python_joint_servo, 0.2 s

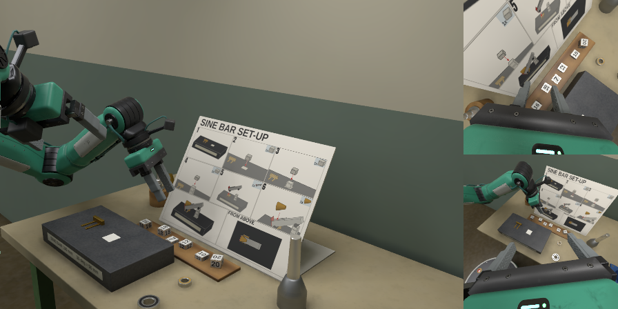R joints 68 40 -36 138 -101 86 14, 450 -78 1148, 43 64 -63, 90 -38 23, 110. L joints 47 33 -36 112 -133 100 19, 625 186 934, 42 -16 -89, -46 -88 -6, 44. Torso joints 587. Base. Camera 555 -829 1343, 22 93 -30, 98 -22 2
right.servo_j([1.190, 0.693, -0.627, 2.401, -1.765, 1.505, 0.236])
right.gripper.move(0.110)
left.servo_j([0.818, 0.578, -0.636, 1.956, -2.318, 1.745, 0.331])
left.gripper.move(0.044)
torso.move(0.587)
base.move(0.000, 0.000, 0.000)

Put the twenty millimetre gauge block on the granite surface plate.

right.servo_j([1.189, 0.693, -0.626, 2.402, -1.764, 1.504, 0.236])
left.servo_j([0.950, 0.479, -0.780, 1.804, -2.284, 1.763, 0.412])
